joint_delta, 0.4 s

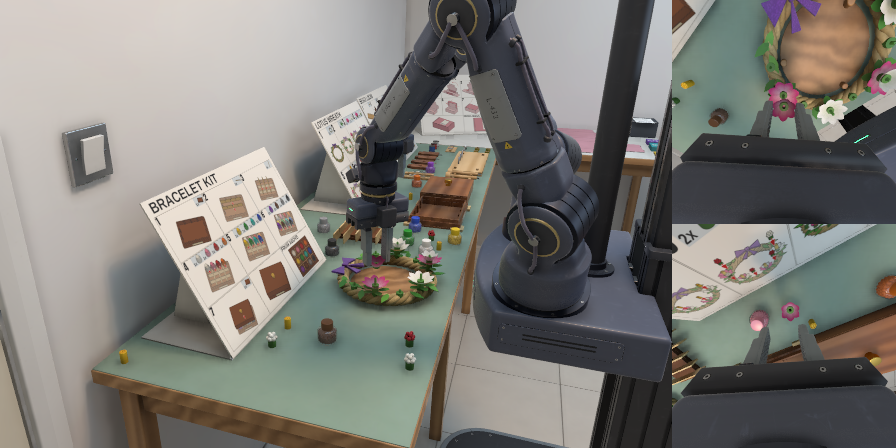R joints 22 38 -18 75 -6 58 -12, 476 -507 88, 0 1 -100, -35 -94 -1, 39. L joints -20 26 -1 121 -28 43 -4, 363 120 105, 0 0 -100, -71 -70 0, 30. Torso joints 504. Base. Camera 111 1046 549, 32 -88 -36, -94 -34 -1

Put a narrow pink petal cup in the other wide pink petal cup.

R525543502475509475493500 L503500501499502501496498 B500500500
